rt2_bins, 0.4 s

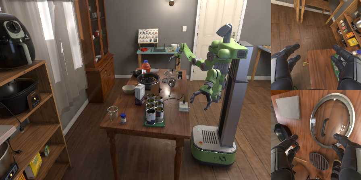R 504 -641 160, 46 5 -89, -88 -8 -46, 98, tips 19 -57 147, 18 57 147, -18 57 147, -18 -57 147. L 281 623 240, 38 61 -70, 92 -17 35, 91, tips 18 54 146, 18 -53 147, -18 -54 147, -18 54 146. Base. Camera 445 1832 905, 22 -88 -42, -97 -22 -3

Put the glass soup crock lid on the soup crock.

0 128 128 128 128 128 128 57 128 128 128 128 128 128 128 128 128 128 128 128 128 128 128 128 128 128 72 128 128 128 128 128 128 128 128 128 128 128 128 136 102 133
